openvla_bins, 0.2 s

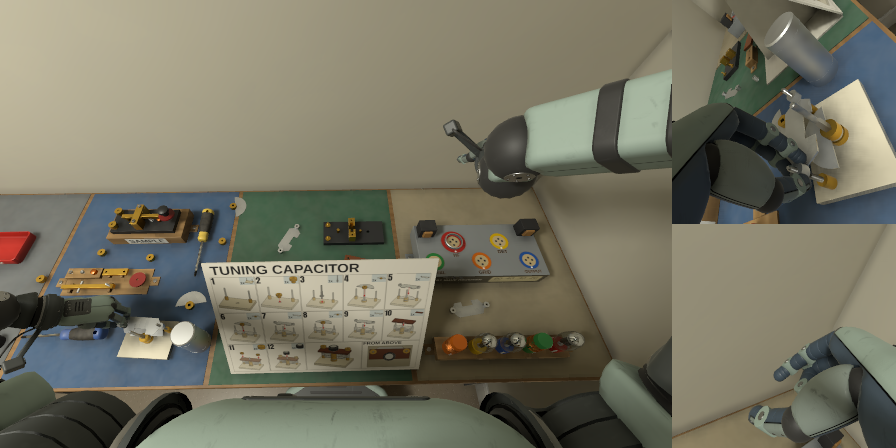R 260 -137 575, -19 -2 98, 81 -57 15, 18, tips 13 19 105, 13 60 106, 5 37 62, -8 34 55. L -480 219 662, 5 52 85, -94 32 -14, 5, tips 11 -27 104, 20 -45 105, 4 -45 105, -9 -36 47. Base. Head 0 58. Camera 748, 0 -53 -85

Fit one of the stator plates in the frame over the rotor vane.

128 128 128 128 128 128 56 128 128 128 128 128 128 128 128 128 128 128 128 128 129 130 128 129 129 0 129 128 128 128 128 128 129 128 128 128 128 128 128 128 128 128 128
